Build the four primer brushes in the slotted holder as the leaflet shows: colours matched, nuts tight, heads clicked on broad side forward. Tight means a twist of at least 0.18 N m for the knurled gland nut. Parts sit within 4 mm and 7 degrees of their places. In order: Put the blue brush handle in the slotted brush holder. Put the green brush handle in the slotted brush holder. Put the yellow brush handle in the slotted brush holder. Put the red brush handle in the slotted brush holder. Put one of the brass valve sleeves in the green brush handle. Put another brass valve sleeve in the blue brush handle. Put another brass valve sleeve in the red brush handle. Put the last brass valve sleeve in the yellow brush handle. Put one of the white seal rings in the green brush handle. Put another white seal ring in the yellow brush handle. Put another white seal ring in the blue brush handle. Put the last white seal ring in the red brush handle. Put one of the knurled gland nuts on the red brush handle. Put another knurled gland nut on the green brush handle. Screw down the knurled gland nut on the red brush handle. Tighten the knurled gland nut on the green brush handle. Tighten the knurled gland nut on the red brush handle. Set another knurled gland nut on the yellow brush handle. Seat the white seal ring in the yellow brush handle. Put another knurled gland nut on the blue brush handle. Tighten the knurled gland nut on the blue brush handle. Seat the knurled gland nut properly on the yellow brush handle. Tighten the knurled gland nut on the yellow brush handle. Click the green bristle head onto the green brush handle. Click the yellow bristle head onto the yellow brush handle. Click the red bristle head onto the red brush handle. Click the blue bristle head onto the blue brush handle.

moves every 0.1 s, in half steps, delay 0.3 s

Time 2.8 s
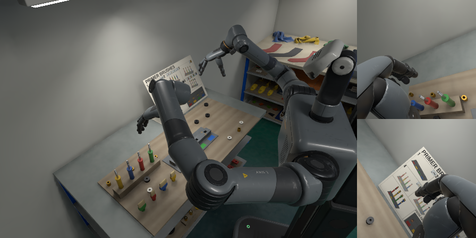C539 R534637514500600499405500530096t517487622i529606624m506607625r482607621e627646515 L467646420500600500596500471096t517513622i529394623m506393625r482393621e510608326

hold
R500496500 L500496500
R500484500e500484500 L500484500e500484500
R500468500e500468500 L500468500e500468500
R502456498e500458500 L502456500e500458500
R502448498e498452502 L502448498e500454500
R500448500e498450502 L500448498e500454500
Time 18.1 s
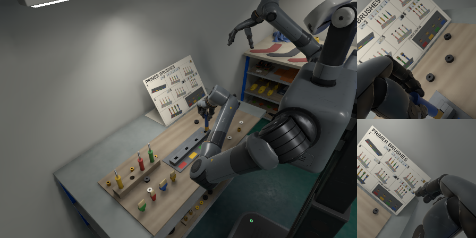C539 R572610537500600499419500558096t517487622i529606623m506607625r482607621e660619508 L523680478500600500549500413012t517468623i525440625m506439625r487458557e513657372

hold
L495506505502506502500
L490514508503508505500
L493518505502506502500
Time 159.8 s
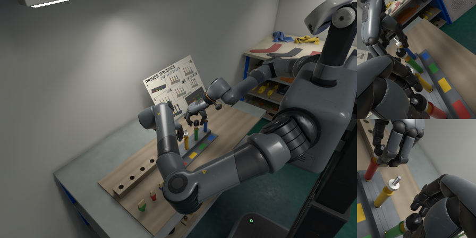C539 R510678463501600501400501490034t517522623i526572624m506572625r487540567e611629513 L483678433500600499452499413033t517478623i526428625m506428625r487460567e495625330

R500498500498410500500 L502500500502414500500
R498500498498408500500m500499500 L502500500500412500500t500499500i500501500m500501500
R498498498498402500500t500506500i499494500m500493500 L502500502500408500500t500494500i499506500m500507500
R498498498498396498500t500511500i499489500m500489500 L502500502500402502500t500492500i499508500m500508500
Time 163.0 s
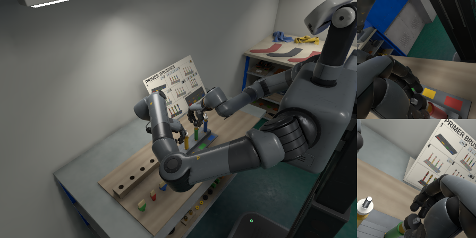C539 R510678464500600500440500580031t516523623i526571624m506570624r487540559e597650495 L483678433500600500402500478030t517476623i526430624m506429625r487459557e491627350

R500500498500426498500 L502500500500438500500i500499500
R502500498500398498500e567452562 L500500498500412500500r500500503
R502498498500390500500 L502500500500404500500
R502498498498388500500 L502500500500404498500
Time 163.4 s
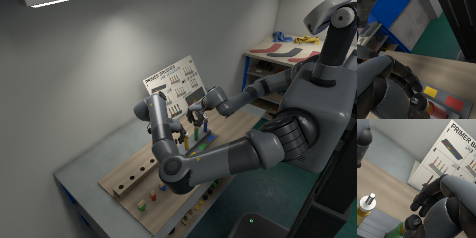C539 R509678464500600500422500563033t517522623i526572624m506572624r487540566e602648500 L483678433500600500409500458033t517478623i526429624m506428625r487460565e492627345

R500498498498388500500 L500500500502406498500
R500498500498390502500 L500500500502408500500
R500498500498396500500 L502500500500410500500
R500498500498400500500 L502500500500412500500
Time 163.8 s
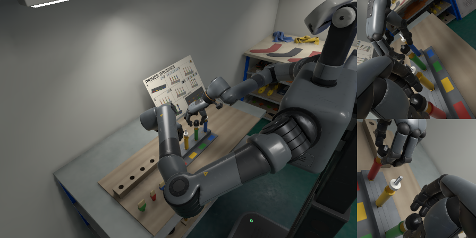C539 R510678464501600501401501485033t517522623i526572624m506572624r487540566e612635511 L483678433500600499459499409034t517478623i526428624m506428625r487460567e496626328

R498498500498400500500 L502500500502414500500
R498498498498398500500t500503500i500497500m500497500 L502500500502414500500t500497500i500503500m500504500
R498496498498392500500t500509500i499492500m500491500 L502500502500410500500t500492500i499509500m500510500
R498498498498390498500t500501500i500499500m500500501 L500500502500406502500t500499500i500501500m500501499
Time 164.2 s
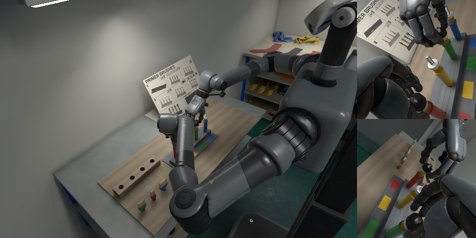C539 R510678464501600501432501427033t517522623i526572624m506572624r487540566e609626514 L483678433500600499516499401034t517478623i526428624m506428625r487460567e500626322

R500498498498388498500t500505500i500499500m500499500r500500499 L500500500500404502500t501495500i500502500m500502499r500500499
R500498498498402498500t501509498i500497499m500497499r500500497 L500498500500416502500t501491498i500503499m500503498r500500497
R500498498500444498500t501513497i499493499m500493498 L502500500500452502500t501486497i499507498m500507498
R500498498500494500500r500500497 L502500500500496502500r500500497
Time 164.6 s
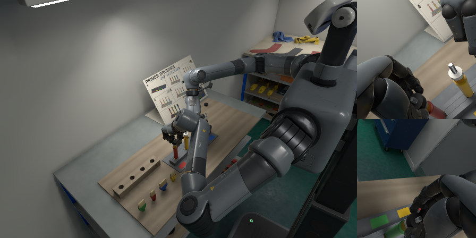C539 R510678463500600500516500401026t517526623i525568624m506569625r487540566e588624506 L483678433501600500580499440026t517475623i525432624m506432624r487460567e504641328

R502500498500552500500t500510497m500494498r500500497 L502500498500546502500i500505499r500500497
R502500500500592500500e575504543 L502500498500582502500t501493498i500503499m500504499r500500497
R500498500500608500500i500496499r500500497 L500500500500598500500i500503500r500500497
R500500500500610502500r500500497 L498500500500600500500t501492498m500505499r500500497
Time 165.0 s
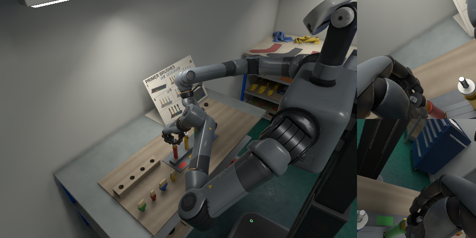C539 R509678463500600500522500403019t517530623i525565624m506567624r487540562e586624505 L483678433500600500584500445020t517471623i525434624m506434624r487460563e504642329

R500500502500606502500 L498500500502594498500t501490498i500504499
R500500500500602502500e570514516 L498500500502592498500i500505499r500499497
R500500498500600502500t502511497i500496499r500501498e560560494 L498500498500592500500t500489498i500506499m500506499
R500498500499604504500e545578478 L498500500500594500500m500506498
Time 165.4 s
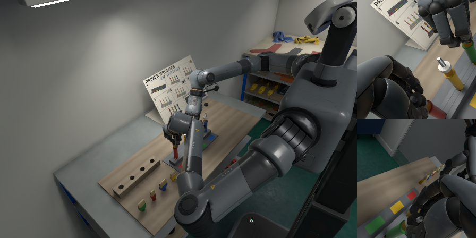C539 R509678464501600501445501416019t517530623i525565624m506567624r487540559e604624513 L483678433500600499527500404020t518471623i525434624m506435624r487460559e501628321

R498498502499608504500 L500500500500596498500r500499499
R498498502500610502500r500501499 L500500500500600498500
R497498504502610502500 L500500500500602498500
R498498502502610502500t501508498i500497499 L500500500500600498500t500491498i500504499m500504499r500499500
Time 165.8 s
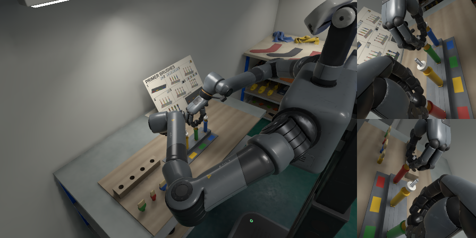C539 R510678464501600500402501478019t517530623i525565624m506567624r487541557e613637510 L483678433499600499459499409020t517471623i525435625m506435624r487459557e496623328

R498498502502612500500t500503500i500499500m500498500 L500500500500600498500t500497499i500501499m500502499
R500498502502608500500t500499500i500501500m500501500r500499500 L502500500500596500500t500501500i500499500m500499500r500501500
R502498500502570500500t500499500 L502500500498564500500t500501500i500499500m500499500r500501500
R502498498502526498500t501499500i500502500m500502500 L502498500498526500500t500502500i500498500m500498500
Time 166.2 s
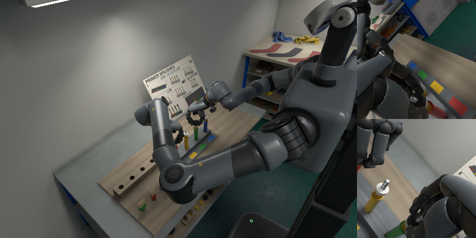C539 R509678464500600499418501557019t517530623i525565624m506567624r487542556e605650499 L482678433500600501408500461020t517471623i525434625m506435624r486457557e491626346

R502498500502506498500t500498500i500503500m500502500 Lt500502500i500498500m500497500
Rt500496500i500504500m500504500 Lt500505500i500495500m500495500r500500501
Rt500497500 Lr500501505
Rt500496500i500503500m500502500r500499505 Lm500497500
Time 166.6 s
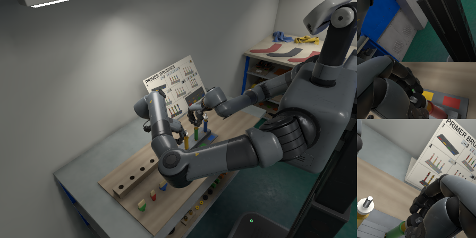C539 R509678464500600500440500580023t517528623i525567624m506569625r487541556e598654493 L483678433500600500401500489025t517474624i525432624m506433624r487458557e491626353

Rt500497500i500502500r500500507 Lr500501506
Ri500502500r500500507 L500500500t499501500m500499500r500500505
Rt500498500r500500505 Lr500500505
Rr500500504
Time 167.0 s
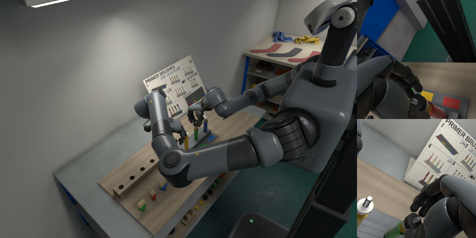C539 R509678464500600500440500580031t517524623i526570624m506572625r487540560e598654493 L483678433500600500401500489033t517478624i526428625m506429624r487459562e491626353

R500500500500480500500 L500500500500484500500
R498500500500440500500e542474545 L500500500500450500500
R500500498500410500500 L500500500500422500500
R503498496500398500500 L502500500500414500500e512494419
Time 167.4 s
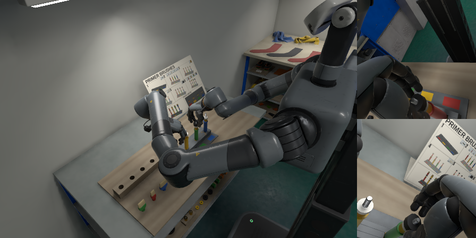C539 R509678464500600500438500579033t517522623i526572624m506572625r487540566e598654493 L483678433500600500401500488034t517478624i526428625m506428624r487460566e491626354

R503500496500396500500 L504500501500412500500
R500500498500396500500 L502498500502412500500
R500500500498396500500 L500500500502414498500
R500500500498398500500 L500502500500414498500
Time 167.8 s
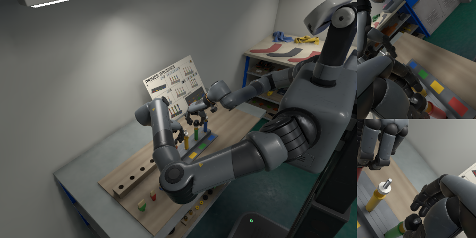C539 R509678464501600501401500515033t517522623i526572624m506572625r487541567e611644506 L483678433500600499428499431034t517478624i526428625m506428624r487459567e493625337

R500498500498398500500 L500502500500412500500
R500498500498398500500 L502498500502412500500
R500498500498396500500 L504498501502414500500
R498498498498396498500 L502500502502414500500
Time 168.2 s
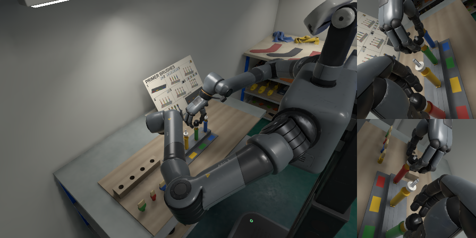C539 R510678464500600501414501450033t517522623i526572624m506572625r487541567e612634511 L482678433500600499477499403034t517478624i526428625m506428624r487459567e496623326

R498496498498396498500t500504500i500496500m500495500 L500500502502412500500t500495500i500505500m500505500
R498498498498396498500t500510500i499491500m500489500 L500500502500412502500t500489500i499510500m500510500
R500498498500396498500t500502500i500501500m500499500 L500500500500412502500t500497500i500501500m500501500
R502500498500396498500t501506499i500498500m500498499r500500499 L502500500500414502500i500501500m500501500
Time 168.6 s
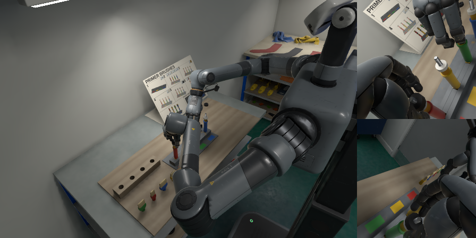C539 R509678463500600500482500402032t517522623i526571624m506571625r487541567e596627509 L483678433501600500548500412032t517478624i526429625m506429624r487459567e501630321

R500500498500416498500t501510498i500497499m500497498r500500497 L502500500500430502500t501498499i500502499m500502499
R500500498500456498500t501513497i499493499m500494498 L502498500500462502500t501492498i499507499m500506499r500500498
R502500498500508498500r500500497 L502500500498508500500t501487497i499508498m500507498r500500497
R502500498502562500500i499494499m500495499r500500497e545506531 L502500500498556500500t501487497m500506498
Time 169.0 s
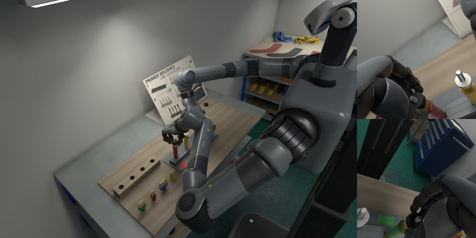C539 R509678463499600499552500414022t517529623i525568624m506567624r487541566e579625500 L483678433500600501589500455024t517474623i525433625m506433624r487459567e503642331

R502500500502596500500 L502500500500588500500r500500497
R502500500500606500500m500494498r500500497 L502500500502598500500r500500497
R500500500498608502500r500500497 L500500500502598500500
R500500502498606502500e589502536 L498500500502596500500r500500497
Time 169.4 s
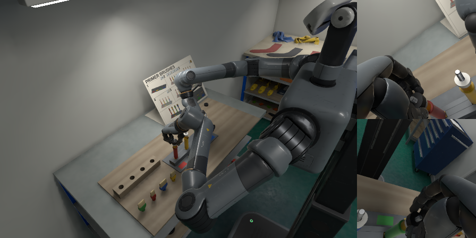C539 R509678463500600501519501402019t516530623i525567624m506566624r487541562e587626505 L483678433500600499571499429020t517472623i525435624m506436624r487459564e502636325

R500500502498602502500r500501497 L498502500502594500500
R500502500500600502500e569516514 L496502497500592498500
R500500498500600502500e558546495 L498500498500592498500r500499497
R498500500500604502500t502511497r500501499 L500500500500594498500
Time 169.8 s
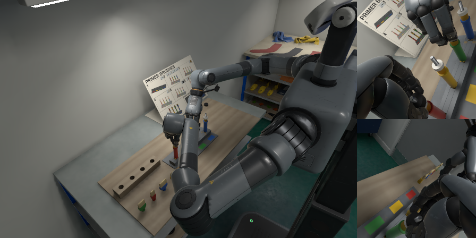C539 R509678464501600500444501417019t516530623i525566624m506565624r487541559e605627512 L483678433499600500506500400020t517472623i525435624m506436624r487459560e499623322

R498500502499608504500 L500500502502598498500
R498498502499608504500 L500500502500600498500
R500498500500610502500 L500500500500600500500r500499499
R500498502502610502500 L502500500500600500500
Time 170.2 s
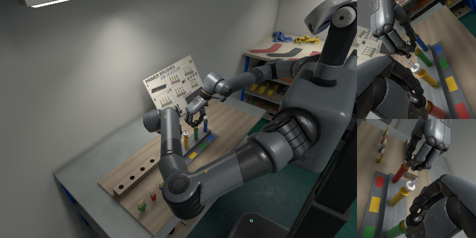C539 R510678464501600500405501470019t516530623i525566624m506565624r487542557e612634511 L482678433499600500449499414020t517472623i525435624m506436624r487458557e495621328

R500498502502610500500t501507498i500496499m500497499e433542448 L502500500500602500500t501491498i500504499m500504499
R500498500502610500500t500502500i500499500m500499500 L500500500498602500500t500498500i500501500m500501500
R500498500502600500500t500499500i500501500m500501500 L500498500498590500500t500501500i500499500m500499500r500501501e495484576
R500498498502560500500t500499500i500502500m500501500 L502498498498554500500t500501500i500499500m500499500
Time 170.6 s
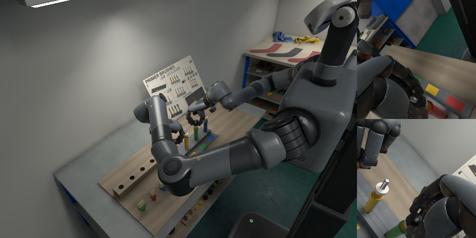C539 R510678464500600499412501548019t516530623i525566625m506565624r486543557e608648502 L482678433500600501404500472020t517472623i525435624m506436624r486458556e491624346

Rt501499500i500502500m500502500 L502500498498520500500t500502500i500498500m500498500
Rt501498500i500503500m500503500 Lt500502500i500497500m500497500
Rt500496500i500504500m500504500 Lt500504500i500495500m500495500r500500502
Rt500496500i500503500r500499502 Lt500504500m500495500r500501505
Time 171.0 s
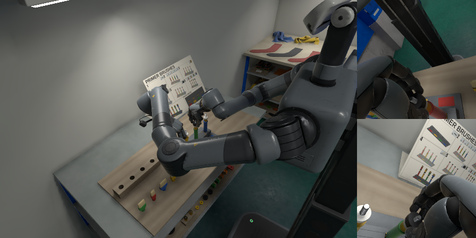C539 R509678464500600500452500588023t516528623i525568625m506567624r486543557e595654490 L482678433501600500403500524023t517474624i525434624m506434624r487458557e490623361

Rt500496500m500503500r500499505 Lr500502506
Rr500499505 Lr500501506
Rt500498500r500499506 Li500499500r500500505
Rr500499505
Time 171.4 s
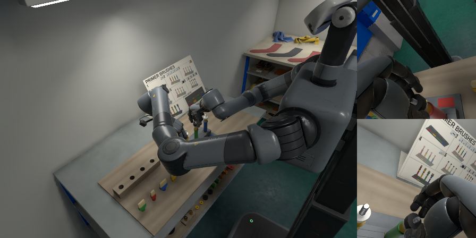C539 R510678464500600500452500588030t516524623i526572625m506570624r487542558e595654490 L483678433500600500403500524032t517477624i526429624m506429624r487459560e490623362

R500500500500496500500r500499504 L500498500500496500500
R500500500500464500500 L500500500500462500500
R500500500500428500500r500500501e550472557 L500500500500422500500e499498435
R502500498500410500500r500500501 L502500500500402500500
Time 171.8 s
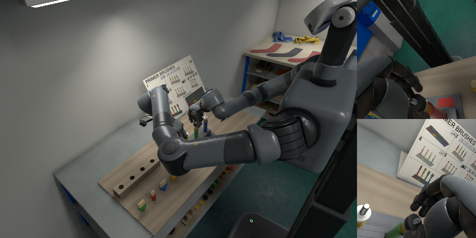C539 R509678464500600500451500587033t516522623i526572625m506572624r487540565e595654490 L483678433500600500403500523034t517478624i526428624m506428624r487460566e490623361

R502498498500406500500 L502498500500398500500
R502498498500404500500 L502498500502398500500
R500500498500404500500e546446548 L500500500502398500500e519482406
R500500498498404500500 L500500500502398498500
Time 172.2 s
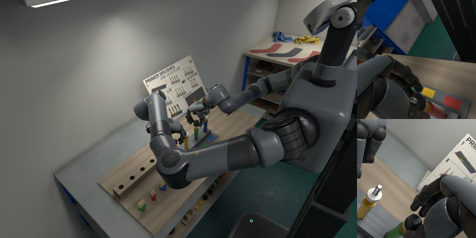C539 R509678464500600500410500544033t516522623i526572625m506572624r487540566e607647502 L483678433500600499409499458034t517478624i526428624m506428624r487460566e490623345

R500500498498406500500 L500500500500398498500
R500498500498410500500 L502502500500402500500
R500498500498414500500 L504500501502408500500e528518452
R500498500498414500500 L504498503504410501500e535564466
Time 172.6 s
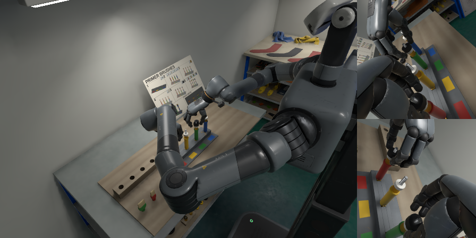C539 R509678463501600501403501474033t516522623i526572625m506572624r487540567e613635511 L482678433500600499463499407034t517478624i526428624m506428624r487460566e495618328

R500498500498410500500i500499500 L502500502502404500500t500499500
R500498498498406500500t500505500i499494500m500495500 L500500500500398500500t500494500i499505500m500506500
R498498498498406500500t500510500i499489500m500489500 L500498502500396502500t500489500i499511500m500511500
R500498500500406498500t501503500i500499500m500499500 L500498502500398502500t500497500i500501500m500501500
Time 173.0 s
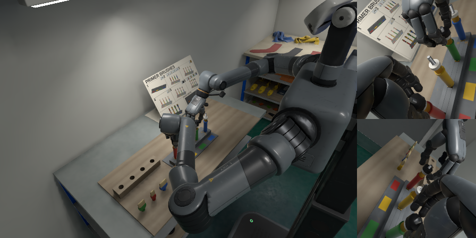C539 R510678464500600501439501421033t516522623i526572625m506572624r487540567e606626513 L483679433501600499532499405034t517478624i526428624m506428624r487460566e501627321

R500498500500404498500t501507499i500497499m500497499r500500498 L500498502500398502500t501492498i500503499m500503499r500500498
R500498498498428498500t501511497i500496498m500498498r500500497 L500500500500424502500t501488497i500503499m500504498r500500497
R500498498500468498500t501512497i500494498m500495498 L502500500499466504500t501488497i500505499m500506498
R500500498502520500500i500494499m500494499r500500497 L502500498500514502500i500506499m500506498r500500497
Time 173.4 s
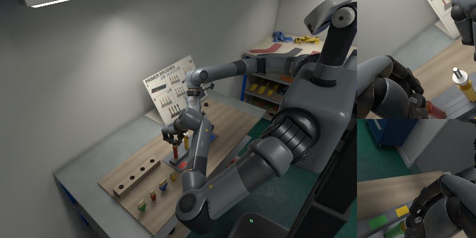C539 R510678463499600500506500400023t517527623i525567625m506567624r487540566e590625507 L483678433501600500589499454023t517472624i525433624m506433625r487460566e503642331

R500500498500568500500t500507498i500496499m500495499r500500497 L502500498500560500500t501491498r500500497
R502500500500596500500t500506499m500496499 L502500498500584500500t501493498i500505499
R502500500500604500500t501508498m500496498r500500497 L500500500500592500500t501491498r500500497
R500500500500604502500t501510497i500496499m500495498 L498500500502592500500t501490497i500506498
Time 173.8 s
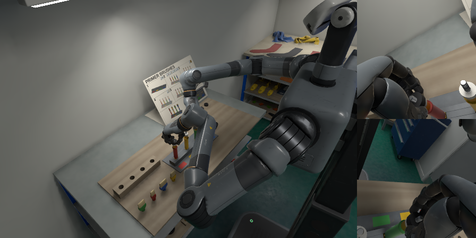C539 R509678463500600500496500400019t517530623i525565624m506566624r487540562e592626508 L483679433500600500586500449019t517470623i525434624m506434624r487459562e503642330

R500500502500600502500t501511497r500500497 L498500500502590500500t501489497r500499497
R500500500498600502500i500496499m500494498r500501497 L498500500502588500500t500489497
R500498500499600504500 L496500499500588500500r500499498
R500498500499600504500t502511497 L496500499500588498500r500499498
